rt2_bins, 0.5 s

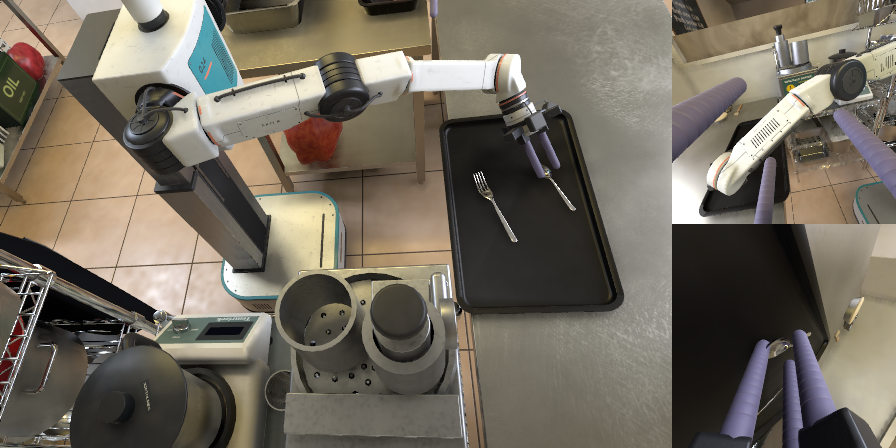R 872 -173 30, 39 -67 -63, 91 16 39, 33. L 602 75 359, -7 -100 -7, -100 6 3, 116. Camera 567 -784 940, -18 47 -86, 98 3 -19

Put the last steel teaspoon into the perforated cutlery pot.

0 111 124 167 127 127 117 191 128 128 128 128 128 128 0
